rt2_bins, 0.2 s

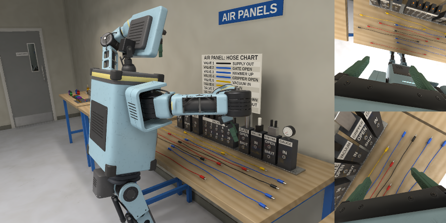R 430 -311 1038, 25 -27 -93, -71 -71 1, 110. L 299 210 1440, 0 0 -100, 0 -100 0, 110. Base. Camera -471 -1133 1471, 51 82 -24, 84 -54 -5

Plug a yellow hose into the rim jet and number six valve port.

0 128 128 128 128 128 128 0 128 131 128 128 126 132 0 128 128 128
